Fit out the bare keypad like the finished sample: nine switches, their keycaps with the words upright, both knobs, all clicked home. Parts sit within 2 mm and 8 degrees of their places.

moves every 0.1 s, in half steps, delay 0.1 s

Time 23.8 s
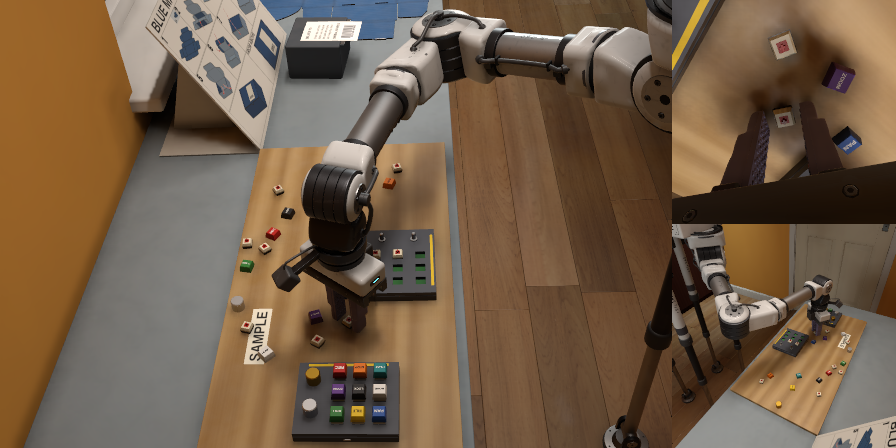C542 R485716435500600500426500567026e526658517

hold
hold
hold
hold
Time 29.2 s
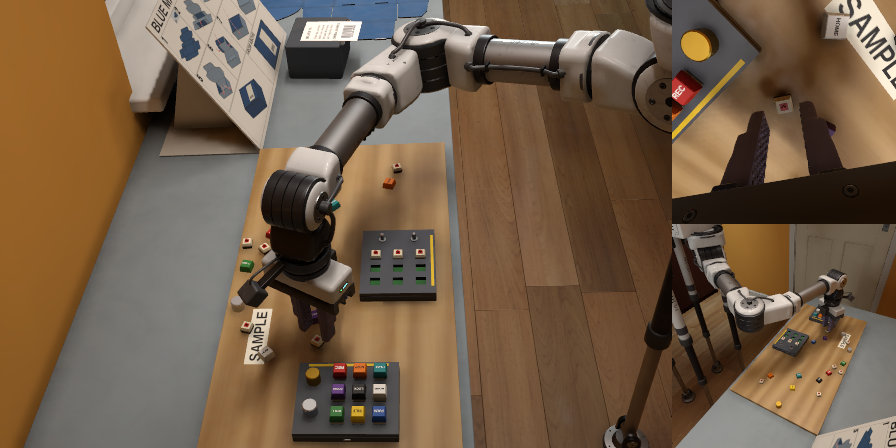C542 R475712427501600500417501556026e519655507

R500504500
hold
hold
hold
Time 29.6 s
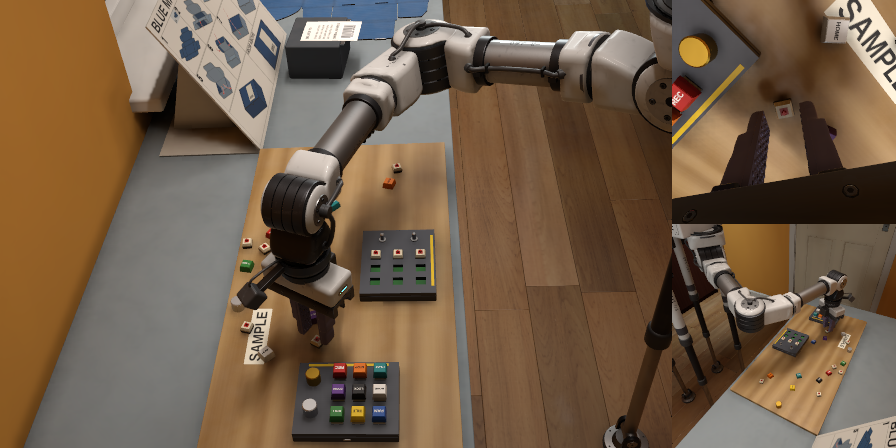C542 R474712427500600500418500557026e518656507

R500512500
R500522500500502500500
R499522502
R499512502
hold
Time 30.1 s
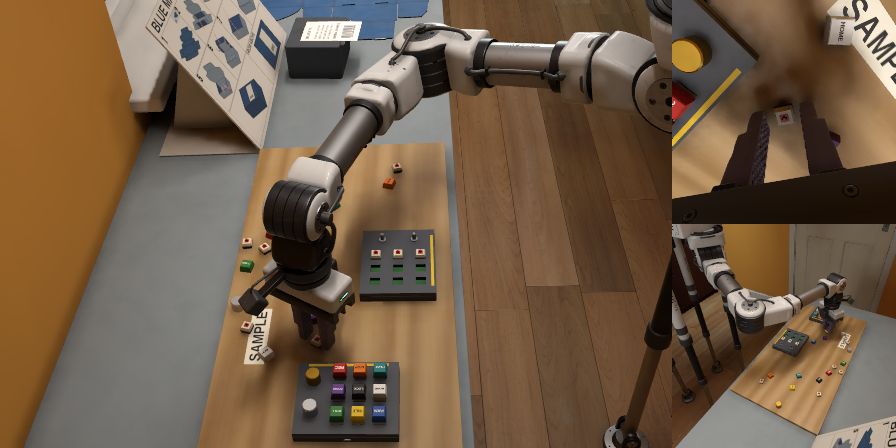C542 R474715427500600500418500557026e519657507

hold
R500500500500500500473
hold
hold
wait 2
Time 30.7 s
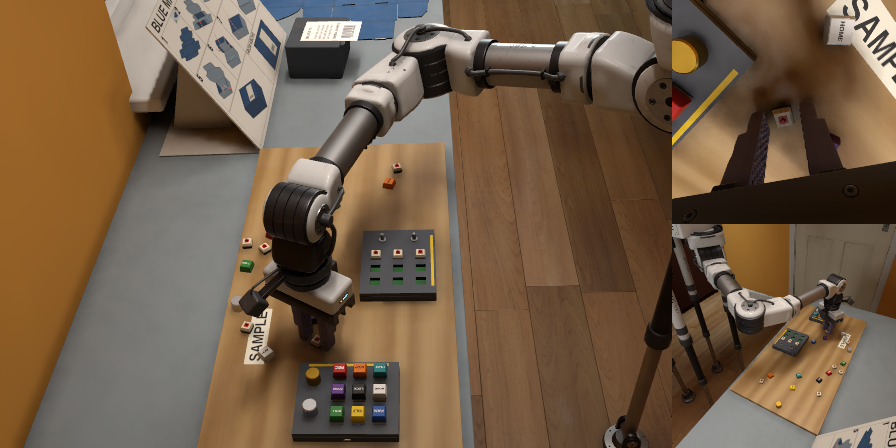C542 R474716427500600500418500557024e519657507

hold
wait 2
R500488500
R503476504500498500500
R515462520500486500500
